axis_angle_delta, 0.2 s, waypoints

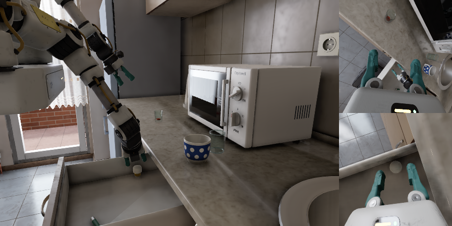R 377 127 801, 20 51 -84, 98 -9 17, 49. L 383 330 1086, 57 0 -82, 45 -83 32, 72. Camera 245 -656 1178, 32 92 -24, 95 -33 -1

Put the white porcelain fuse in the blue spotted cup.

right position: 0.0 0.0 0.0
left position: 0.0 0.0 0.0
